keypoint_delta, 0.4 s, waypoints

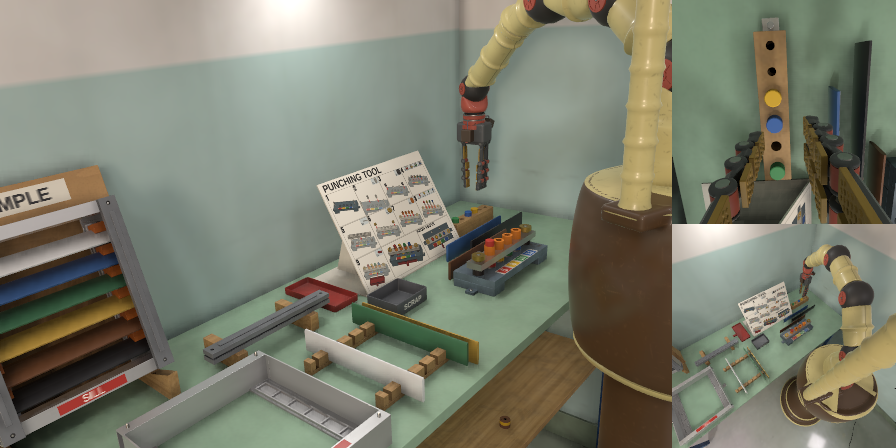R 382 510 1774, 0 100 -2, 73 -1 -68, 36. Base. Camera 1483, -2 33 94, 100 7 0

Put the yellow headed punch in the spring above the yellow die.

R503541527501500503501500503 B500500500
